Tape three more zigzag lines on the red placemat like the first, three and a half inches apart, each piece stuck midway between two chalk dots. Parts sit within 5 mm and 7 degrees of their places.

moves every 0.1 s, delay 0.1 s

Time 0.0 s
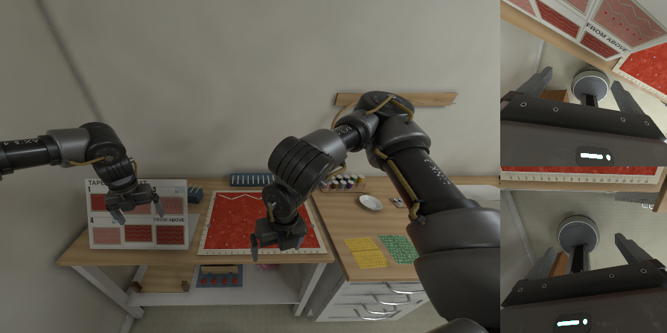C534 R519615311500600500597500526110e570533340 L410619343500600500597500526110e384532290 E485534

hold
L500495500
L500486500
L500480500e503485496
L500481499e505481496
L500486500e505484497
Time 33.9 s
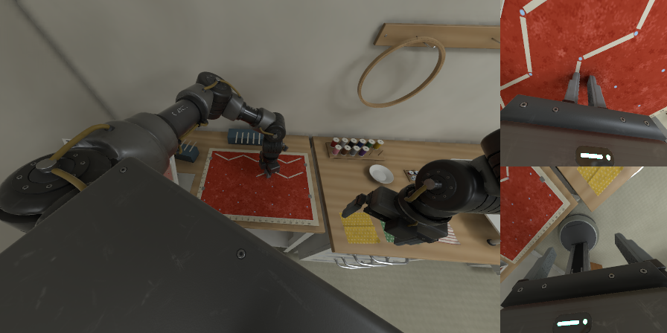C556 R574607276500600500585500447110e630525258 L522678356499600497538497408016e472573360 E532556

L507496504
L512498505
L511503504501500499500
L505507501
hold
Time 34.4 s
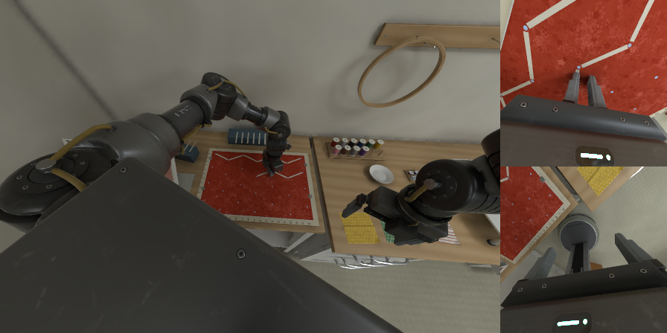C556 R574607276500600500585500447110e630525258 L526677357499600497538497408016e476573359 E532556

hold
hold
hold
hold
L500495500501500500500
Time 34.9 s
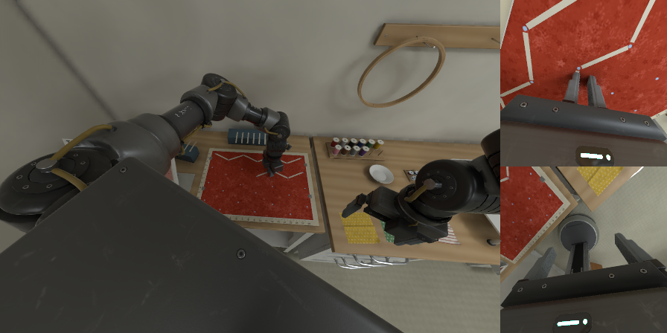C556 R574607276500600500585500447110e630525258 L526678357500600497538498408017e476574359 E532556

L499486502502500499500
L494474508502495499500e488480508
L485468516501489500500
L473468528500481500500
L463473539500474500500
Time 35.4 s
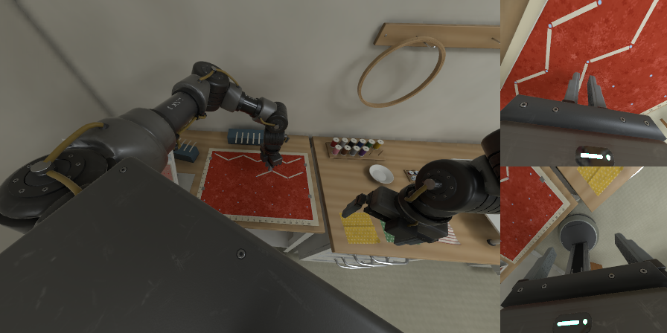C556 R574607276500600500585500447110e630525258 L522667362500600500547500412016e471567361 E532556

L458479546500470500500
L456485548500468500500e464489506
L455490548500468500500
L456494548500468500500
L456499548500468500500
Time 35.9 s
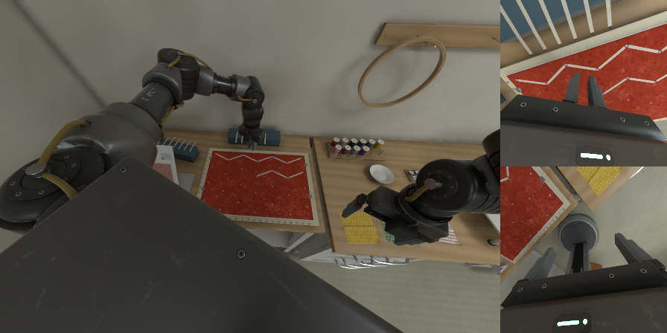C556 R574607276500600500585500447110e630525258 L503659382501600500583500444016e452561365 E532556

L457504547500468501500
L464509539500474500500
L474512528500481500500
L486511515501490500500
L496507506501496501500
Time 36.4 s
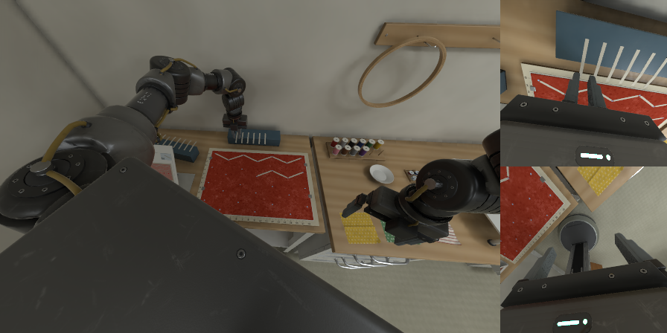C556 R574607276500600500585500447110e630525258 L483662404501600499600499491016e445565364 E532556

hold
hold
hold
hold
L499508500
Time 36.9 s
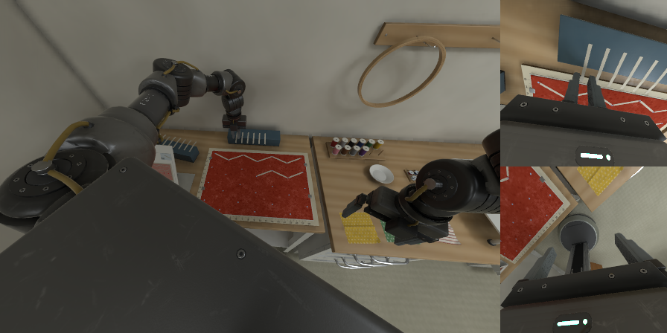C556 R574607276500600500585500447110e630525258 L483663405500600500600500492016e446566364 E532556

L499515500500499499497
L500516499
L500510500500500500500
L500504500500501500497
Le502497501
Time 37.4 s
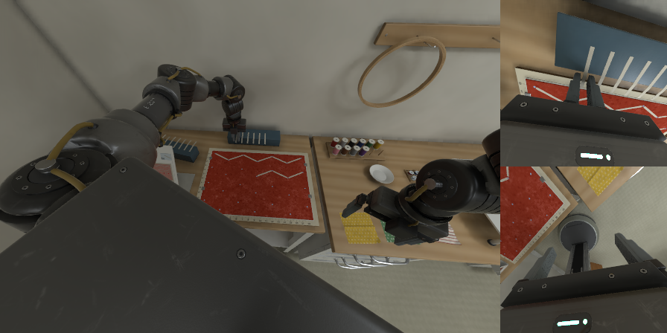C556 R574607276500600500585500447110e630525258 L482669405500600500600500493011e448570363 E532556

L500500499500500500497
L501500500
L500500500500500500497
L500499500500500500500
L500493500
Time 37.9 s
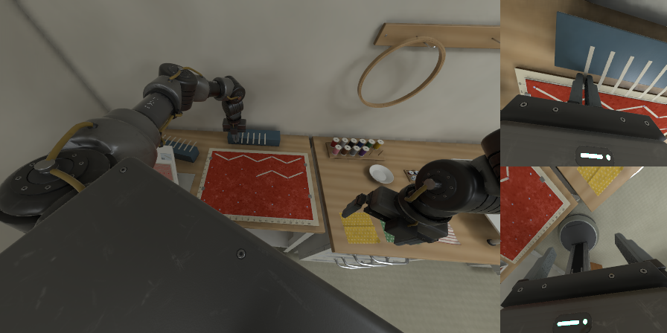C556 R574607276500600500585500447110e630525258 L483669405500600500600500493006e448569364 E532556

L500485499500501500500
L502479494500507500500
L503478488500515500500
L505482482500525500500
L507487476500532500500
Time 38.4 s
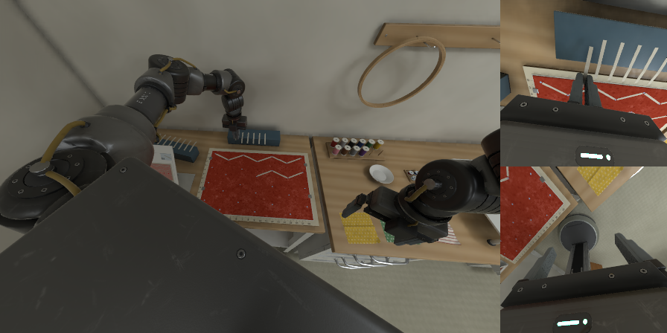C556 R574607276500600500585500447110e630525258 L483661402500600500598500479006e445564364 E532556

L508492473500535500500
L508495473500536500500e494489501
L508498473499536500500e500490502
L509500473499536500500
L508501473500535500500
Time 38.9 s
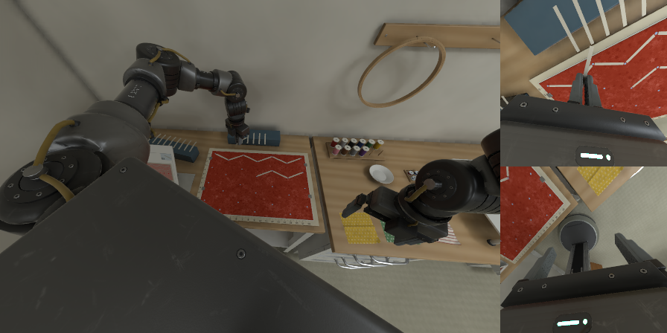C556 R574607276500600500585500447110e630525258 L488658389500600500567500426006e440558365 E532556

L508502473500536500500
L508504474500535500500
L508506473499536500500e508497501
L508508473500536500500
L508510474500535500500
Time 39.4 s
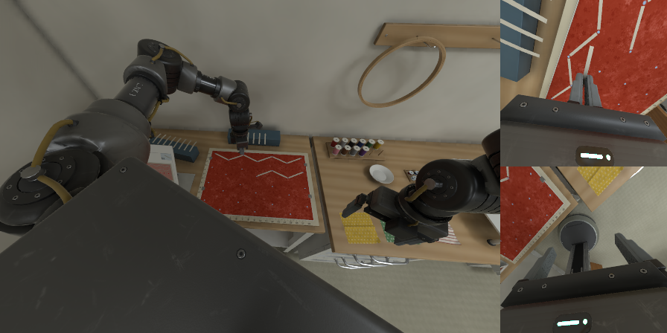C556 R574607276500600500585500447110e630525258 L492660375500600500510500400006e441556365 E532556

L508514473500535500500
L508518474499534500500
L506522479500528500500
L505523485500521500500
L502518491500511500500e509509499
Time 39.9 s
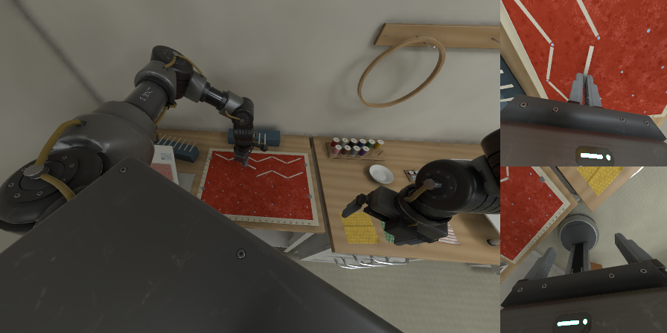C556 R574607276500600500585500447110e630525258 L495669363500600500455500411006e447560365 E532556

L501510497500504500500
hold
hold
hold
L500507500500501500500
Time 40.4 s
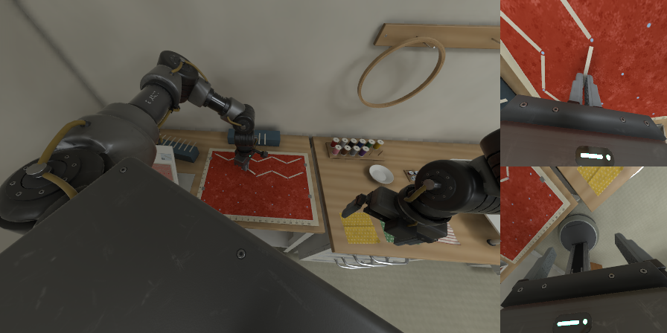C556 R574607276500600500585500447110e630525258 L496672362500600500449499414006e449563365 E532556

L501514499
L501515499
L501510500501500499510
L500505500e496507499
hold
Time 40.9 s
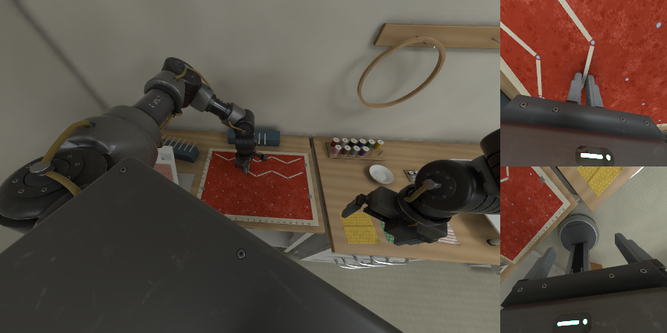C556 R574607276500600500585500447110e630525258 L496678361500600500449500414016e450567364 E532556

hold
L500499500
L498494499500500501500
L496490498500500502500
L493495495499500503500
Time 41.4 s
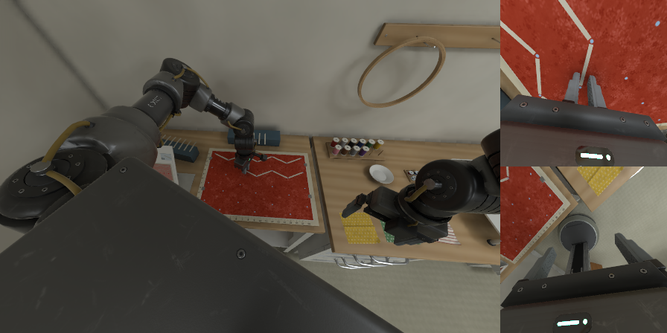C556 R574607276500600500585500447110e630525258 L495676361500600500449500414016e449567364 E532556

L492502494499500503500
L495508495
L498510498
L500507500499500499500
L500504500498500498500
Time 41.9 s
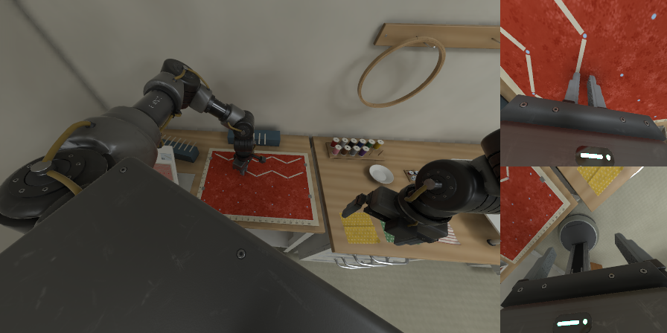C556 R574607276500600500585500447110e630525258 L493678360497600500449498414016e450567364 E532556

L500504500498500497500
L500504500498500497500
L500504500498500498500
L500503500
L500499499
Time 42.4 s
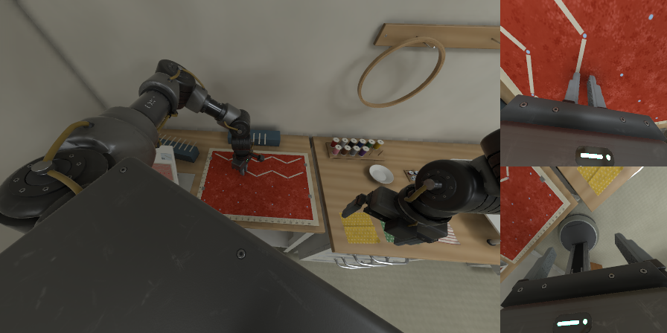C556 R574607276500600500585500447110e630525258 L493678360501600497448498414016e446568364 E532556

L503496498
L514496492
L523498486
L519504487
L508507495
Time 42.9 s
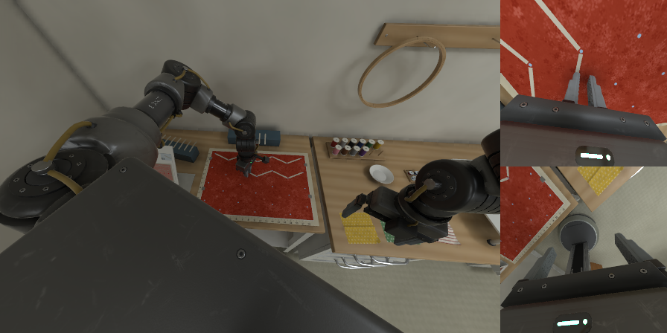C556 R574607276500600500585500447110e630525258 L499677356501600496449497414016e450568364 E532556

L501506500501500501500
L500504501501500502500
L499504501501500503500
L499503501502500503500
L500500500
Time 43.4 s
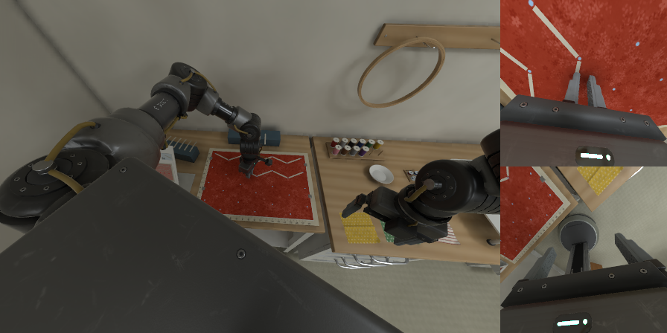C555 R574607276500600500585500447110e630525258 L500678355498600498449498414016e455569364 E532556

L501496499500500501500
L507496496
L511498493e515498499
L510503494
L505506498
